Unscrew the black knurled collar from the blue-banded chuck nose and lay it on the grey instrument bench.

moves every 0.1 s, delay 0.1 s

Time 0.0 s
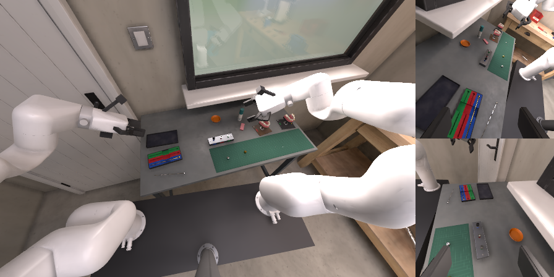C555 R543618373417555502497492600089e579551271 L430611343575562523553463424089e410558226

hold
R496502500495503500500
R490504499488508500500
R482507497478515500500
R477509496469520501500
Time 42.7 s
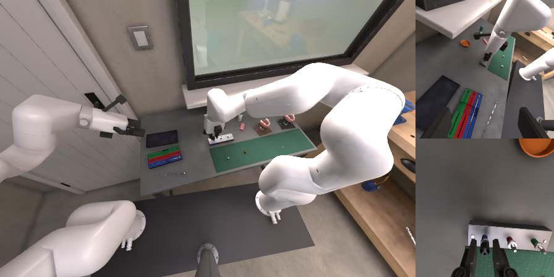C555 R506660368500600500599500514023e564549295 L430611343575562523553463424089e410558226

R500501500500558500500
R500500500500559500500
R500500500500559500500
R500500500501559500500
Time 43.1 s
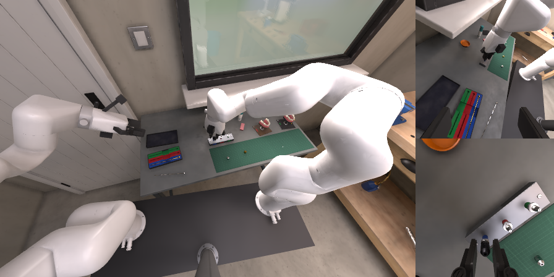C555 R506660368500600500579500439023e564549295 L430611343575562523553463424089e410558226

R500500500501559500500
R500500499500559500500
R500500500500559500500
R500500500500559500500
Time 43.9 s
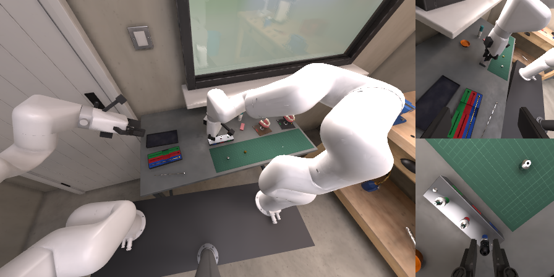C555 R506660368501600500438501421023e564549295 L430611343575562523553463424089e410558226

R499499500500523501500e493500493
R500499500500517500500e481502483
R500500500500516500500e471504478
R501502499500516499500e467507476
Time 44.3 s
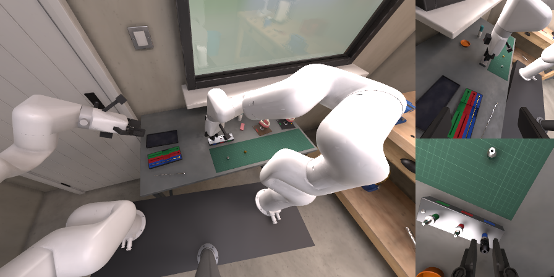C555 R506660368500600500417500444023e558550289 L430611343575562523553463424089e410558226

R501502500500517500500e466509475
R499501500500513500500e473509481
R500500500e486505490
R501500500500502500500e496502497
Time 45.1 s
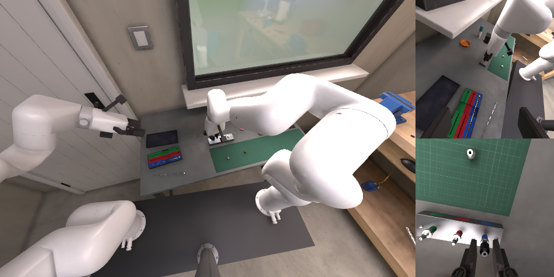C555 R506660368500600500410500457018e547553282 L430611343575562523553463424089e410558226

hold
hold
R500500500500496500500
R500500500500477500500e494502496
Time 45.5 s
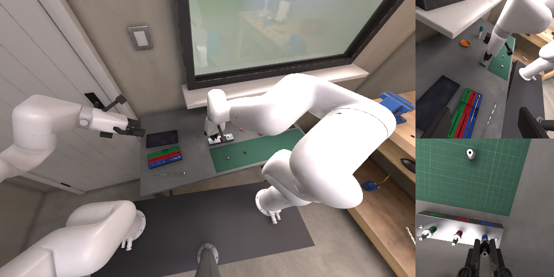C555 R506660368500600500410500456013e548553282 L430611343575562523553463424089e410558226

R500500500500457500500e499500499
R500500500500444500500e511496508
R500499500500442500500e523492517
R500499500500441500500
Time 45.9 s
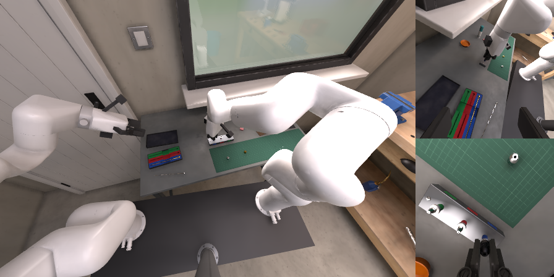C555 R506660368500600501466501406013e551552284 L430611343575562523553463424089e410558226

R500499500500441500500
R500499500499442500500
R500499500499441500500
R500499501499441500500
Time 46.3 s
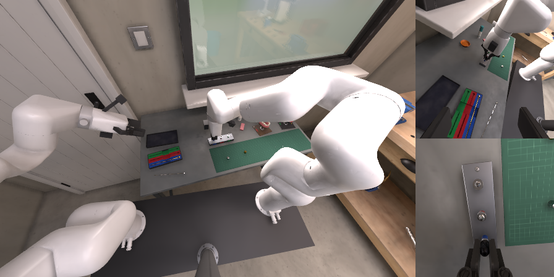C555 R506660368500600500535500406013e559550291 L430611343575562523553463424089e410558226

R500499500500442500500
R500499501500442500500
R500499501500442500500
R500499501499441500500
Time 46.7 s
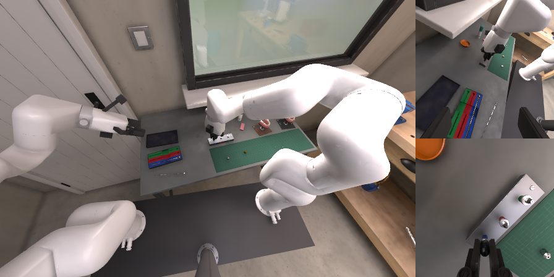C555 R506660368500600500592500460013e562550293 L430611343575562523553463424089e410558226

R500499501500441500500
R500499501500441500500
R500499501500442500500
R500499501500441500500
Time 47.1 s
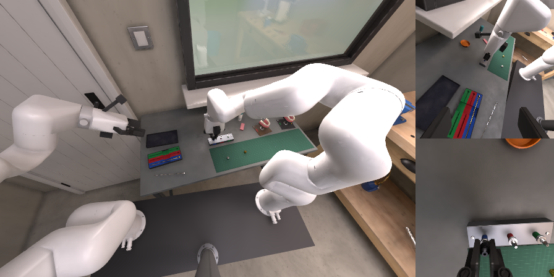C555 R506660368500600500588500547013e563549294 L430611343575562523553463424089e410558226

R500499501500442500500
R500499501500441500500
R500499501500442500500
R500499500500441500500
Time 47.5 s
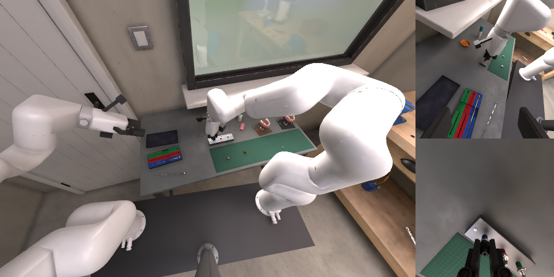C555 R506660368500600500537500593013e563549294 L430611343575562523553463424089e410558226

R500499500500441500500
R500499500500441500500
R500499500500441500500
R500499500500441500500
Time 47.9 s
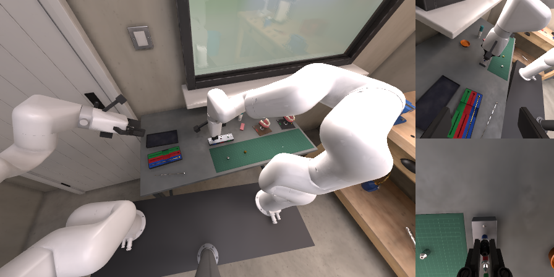C555 R506660368500600500459500591013e563549294 L430611343575562523553463424089e410558226

R499499500500441500500
R500499500500441500500
R500499500500441500500
R500499500500441500500
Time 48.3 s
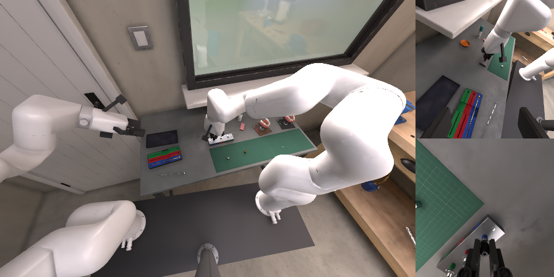C555 R506660368500600500406500534013e564549294 L430611343575562523553463424089e410558226

R500499500500444500500
R500498500500458500500
R500498500500474499500
R500498500500483499500
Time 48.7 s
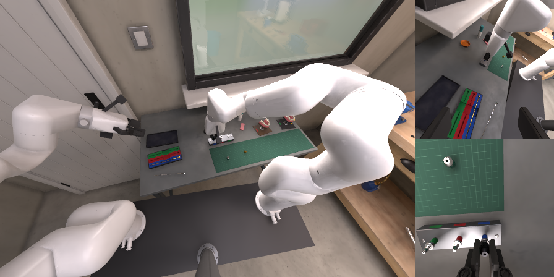C555 R506660368500600500403500475013e564549294 L430611343575562523553463424089e410558226

R500498500500486500500
R500500500500486500500
R500500500500486500500
R499499500500486500500
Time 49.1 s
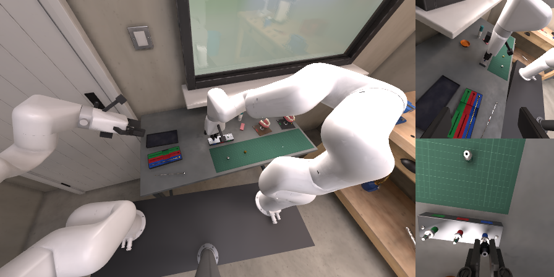C555 R506660368500600500410500456013e564549294 L430611343575562523553463424089e410558226

R500499500500487500500
R500500499500490500500
hold
hold
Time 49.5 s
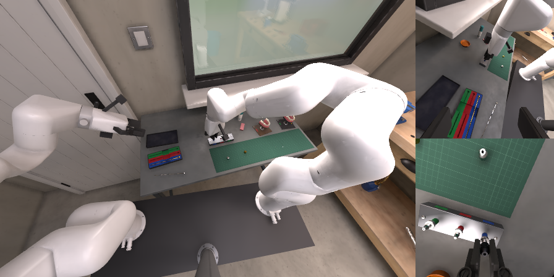C555 R506659368500600500417500445013e564549294 L430611343575562523553463424089e410558226

hold
R500495501e505500502
R499490500e506499500
R495484499
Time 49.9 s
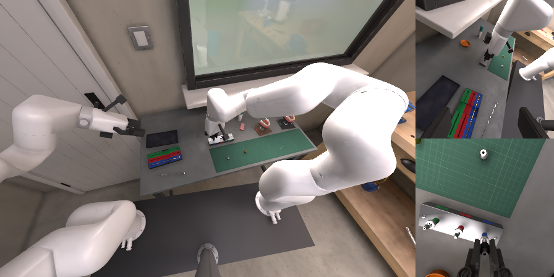C555 R506658368500600501417500445013e565549294 L430611343575562523553463424089e410558226

R489483497499500500500
R478487495
R470495492
R466505490
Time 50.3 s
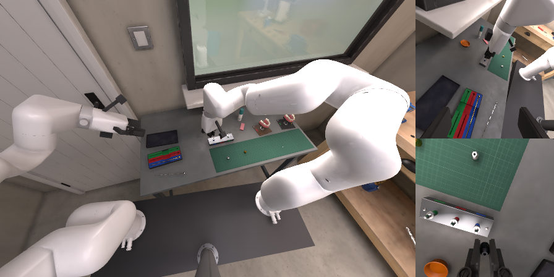C555 R499653366500600500417500445013e565549294 L430611343575562523553463424089e410558226

R468512492
R475522494
R483529495
R491530497
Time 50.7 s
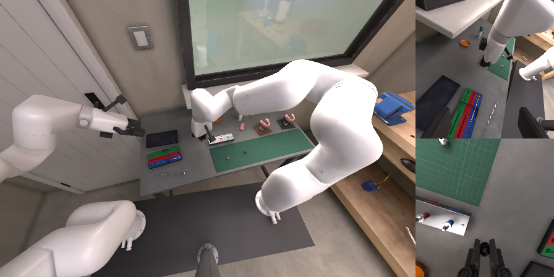C555 R488660364500600500417500445013e560551303 L430611343575562523553463424089e410558226

R496527498
R499521500
R501517500
R500510500
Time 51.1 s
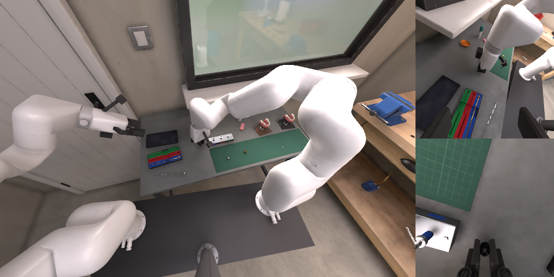C555 R487669364500600500417500445013e558553308 L430611343575562523553463424089e410558226

R500507500
hold
hold
R501501500500500500521
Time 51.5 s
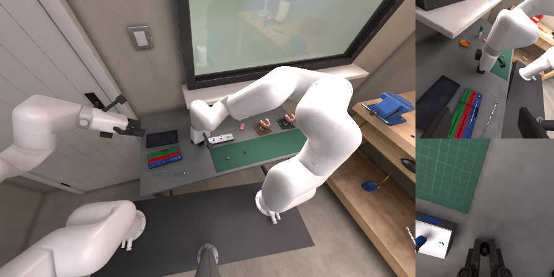C555 R487671364500600500417500445013e558553309 L430611343575562523553463424089e410558226

hold
R500501500
hold
R500499500500500500506
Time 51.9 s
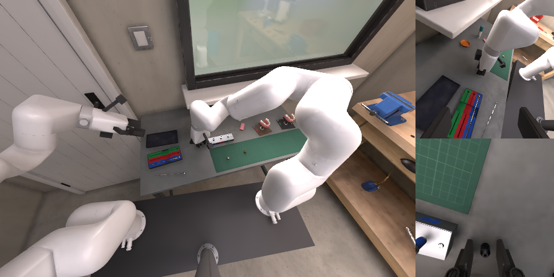C555 R487671364500600500417500445037e558553309 L430611343575562523553463424089e410558226

R500491500
R500481500500500500516
R500469500504500504500
R501464499507500508524
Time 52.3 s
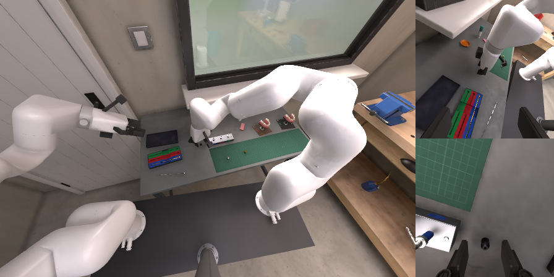C555 R488663364497600503417499445058e560552304 L430611343575562523553463424089e410558226

R502466497510500512500
R502472498512500514525
R503477498513500514500
R503478499513500515500
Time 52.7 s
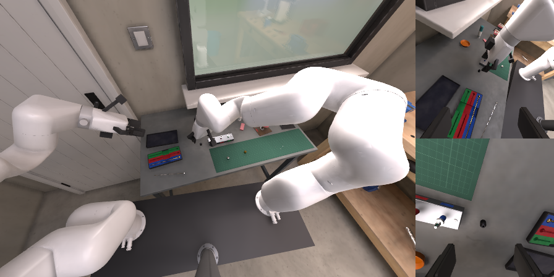C555 R488653363481597517417494444089e566549286 L430611343575562523553463424089e410558227

R504478498513500515500e524501469
R505479497513500515500e530502477
R504478496513500515500e533503484
R504479495513500515500e532504487
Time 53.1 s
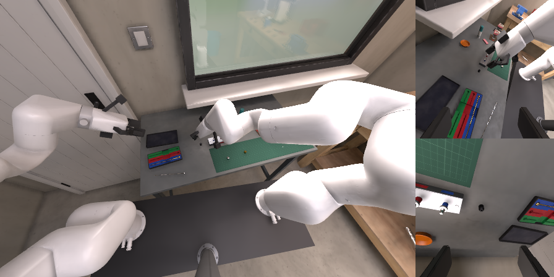C555 R490644362463587533419487442089e577549276 L430611343575562523553463424089e410558227

R505480495513500515500e531505490
R506481495513500515500e528505493
R505485495511500512500e521504496
R504489496508500509500
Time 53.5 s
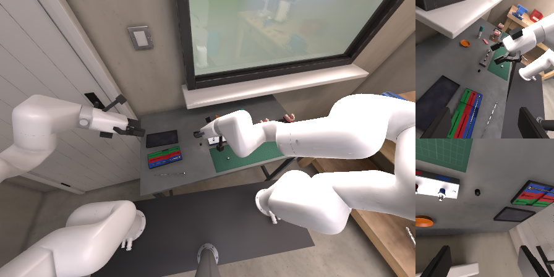C555 R492636360447570548422482440089e587551272 L430611343575562523553463424089e410558226

R501494498504500505500
R500497499502500502500
R499499500
hold
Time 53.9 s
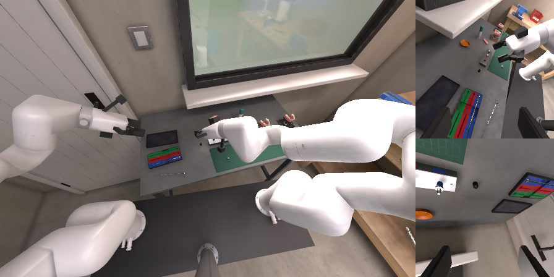C555 R492635359445567550423481439089e589552272 L430611343575562523553463424089e410558226

hold
hold
hold
hold
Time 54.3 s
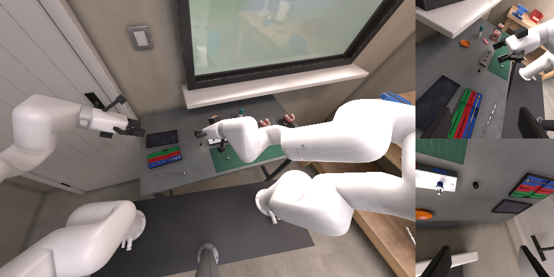C555 R492635359445567550423481439089e589552272 L430611343575562523553463424089e410558226

hold
hold
hold
hold
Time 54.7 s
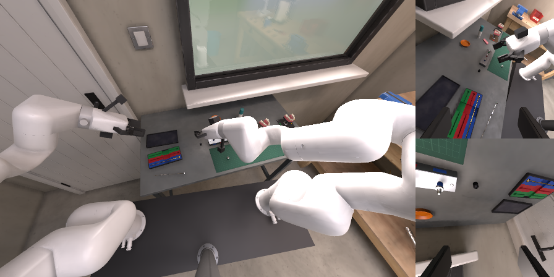C555 R492635359445567550423481439089e589552272 L430611343575562523553463424089e410558226

done
